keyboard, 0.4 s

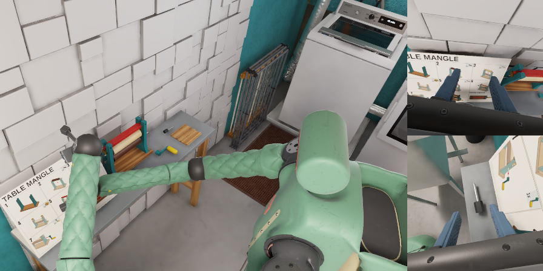R -392 1232 706, -29 85 -44, -83 1 56, 52. L -390 915 851, -50 70 51, 72 0 70, 53. Base. Camera 2090, 8 67 74, 99 -11 0

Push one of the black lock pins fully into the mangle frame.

R> a3 f3
